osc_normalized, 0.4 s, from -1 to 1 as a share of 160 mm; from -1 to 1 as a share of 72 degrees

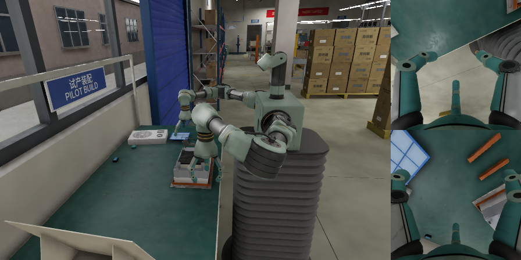R 518 -347 947, 0 0 -100, -35 94 0, 142, tips 0 -93 140, 80 46 140, -81 47 140. L 327 345 1047, 0 0 -100, 6 -100 0, 83, tips 0 52 147, 41 -24 147, -42 -24 147. Base. Camera 254 1142 1545, 13 -92 -36, -99 -12 -3

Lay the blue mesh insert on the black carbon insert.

[0.155, -0.618, -0.152, 0.001, -0.002, 0.080, -1.00, 0.000, 0.000, 0.000, 0.000, 0.000, 0.000, 0.000, 0.000, 0.000, 0.001, -0.002, 0.001, 0.000, 0.000, 0.000, -0.01, 0.000, -0.041, -0.003, 0.020, -0.016, -0.001, -0.014, -0.003, -0.001, 0.000, 0.000, 0.000]
